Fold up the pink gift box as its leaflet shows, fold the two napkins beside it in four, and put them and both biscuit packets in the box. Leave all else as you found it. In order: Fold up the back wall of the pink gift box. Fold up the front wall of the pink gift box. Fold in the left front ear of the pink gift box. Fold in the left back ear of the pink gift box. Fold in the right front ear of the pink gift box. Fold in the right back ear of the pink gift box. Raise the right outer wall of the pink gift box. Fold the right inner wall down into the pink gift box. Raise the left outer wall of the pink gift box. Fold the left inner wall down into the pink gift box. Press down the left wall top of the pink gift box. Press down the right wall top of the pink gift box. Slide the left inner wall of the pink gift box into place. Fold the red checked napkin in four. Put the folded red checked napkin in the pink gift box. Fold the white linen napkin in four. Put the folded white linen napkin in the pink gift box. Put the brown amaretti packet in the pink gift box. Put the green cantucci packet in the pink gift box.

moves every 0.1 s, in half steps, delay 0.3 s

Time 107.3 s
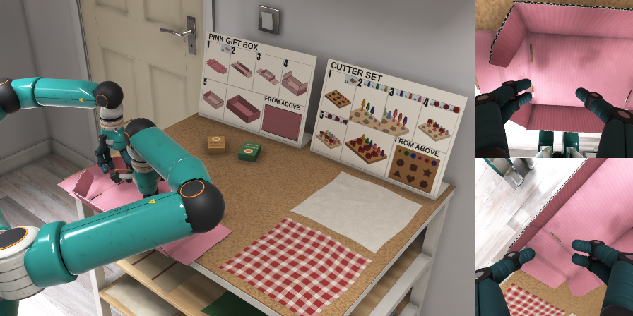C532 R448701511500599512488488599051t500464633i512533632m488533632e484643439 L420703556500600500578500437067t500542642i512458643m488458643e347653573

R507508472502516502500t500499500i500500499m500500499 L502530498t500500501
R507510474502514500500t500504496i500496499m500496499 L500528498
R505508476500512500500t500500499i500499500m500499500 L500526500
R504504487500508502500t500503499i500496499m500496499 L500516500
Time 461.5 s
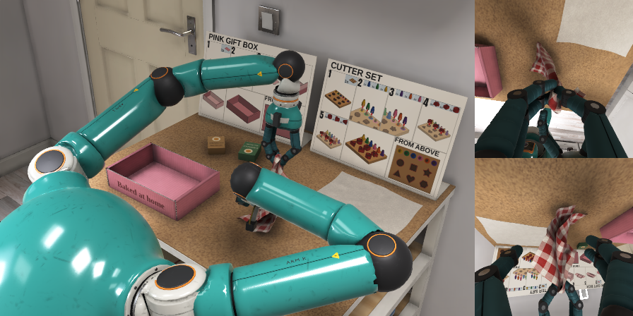C532 R520685502522570567405500531099t500441646i512557647m488558647e559646409 L527672528496600493584500446000t500509645i512497646m488496647e458633545

R507500525
R506500519
R505500517
R505500515
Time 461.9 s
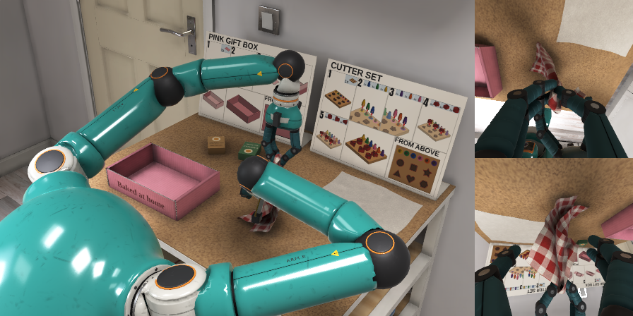C532 R522685509521570568405500530105t500438646i512561647m488561647e559647412 L527672528496600493584500446000t500509645i512497646m488496647e458633545

R505500513
hold
hold
R500500500
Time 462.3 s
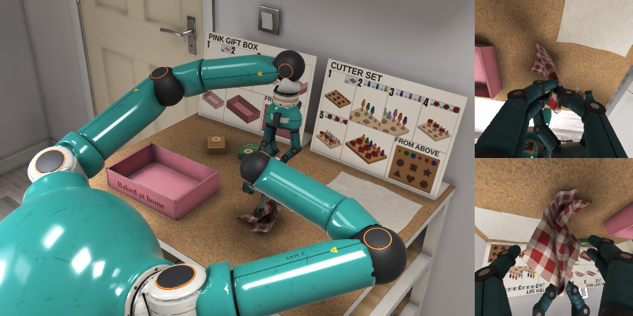C532 R523685513521570568405500530106t500438646i512561647m488561647e558648415 L527672528496600493584500446000t500509645i512497646m488496647e458633545

hold
R500500502
R501504506
R502506508
R500506510
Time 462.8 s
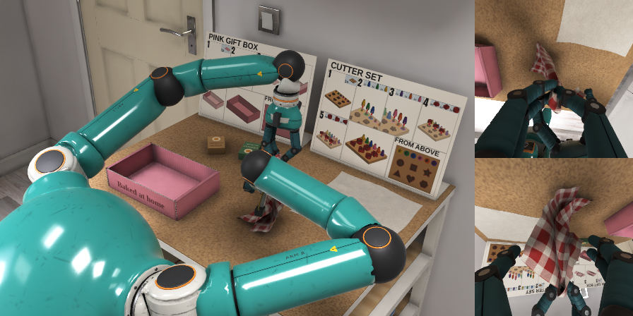C532 R524685514521570568405500530106t500438646i512561647m488561647e558648415 L527672528496600493584500446000t500509645i512497646m488496647e458633545

R500506510
hold
R500502502
Rt500503500i500497500m500497500
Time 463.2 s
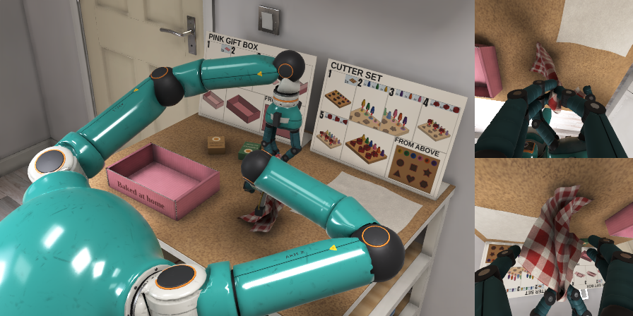C532 R524686515521570568405500530106t500438646i512561647m488561647e558649417 L527672528496600493584500446000t500509645i512497646m488496647e458633545

Rt500505500i500498500m500498500
Rt500502500i500498500m500498500
Rt500504501i500497501m500497501
Rt500501500i500497500m500497500
Ri500498500m500499500
Rt500506500i500495500m500495500
Rt500499500i500500499m500500499
Rt500506500i500495500m500495500
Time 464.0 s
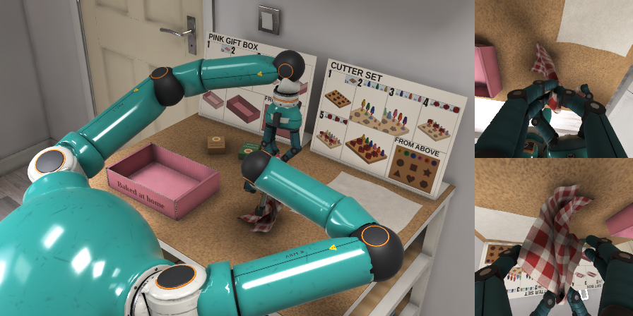C532 R524686516521570568405500530097t500443646i512556647m488557647e558649417 L527672528496600493584500446000t500509645i512497646m488496647e458633545

Rt500497500i500501500m500501500
Rt500502499i500498500m500498500
Rt500501500i500497500m500497500
Rt500509500i500492500m500492500
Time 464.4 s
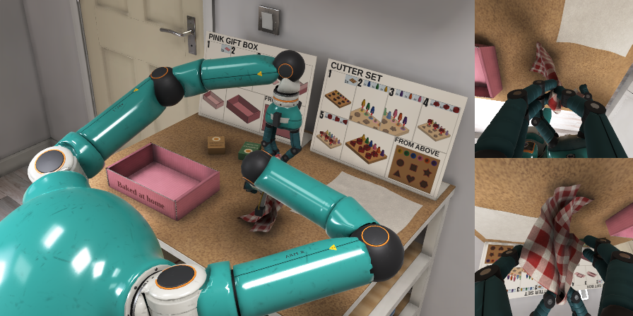C532 R524686516521570568405500530090t500446646i512553647m488554647e558649417 L527672528496600493584500446000t500509645i512497646m488496647e458633545

Rt500515500i500487500m500487500
Rt500515500i500488500m500488500
Rt500512499i500490500m500490500
Ri500493499m500493499
Rt500507499i500491499m500491499
